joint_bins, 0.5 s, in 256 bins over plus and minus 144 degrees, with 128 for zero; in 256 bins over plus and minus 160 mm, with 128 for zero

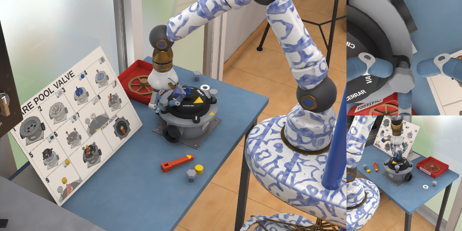R joints 6 28 28 103 -16 54 0, 494 125 118, 0 -1 -100, 87 49 0, 33, tips 0 -24 131, 21 13 132, -22 14 133. Torso joints 490. Base. Camera -188 1262 1195, 38 -66 -64, -87 -49 0

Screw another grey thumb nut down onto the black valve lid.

137 132 141 128 119 131 79 64 128 127 128 129 128 128 128 127 128 128 128 128 128
